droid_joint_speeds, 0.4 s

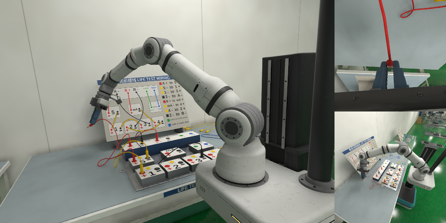R joints 65 47 65 33 65 88, 452 -587 213, 49 11 -87, -24 97 -1, 10. Torso joints 512. Base. Camera 478 441 421, -38 -91 -19, -91 40 -7

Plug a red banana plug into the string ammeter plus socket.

[-0.02, -0.53, 0.77, -0.79, -0.11, -0.21, 1.00, 0.000, 0.000, 0.000, 0.000]
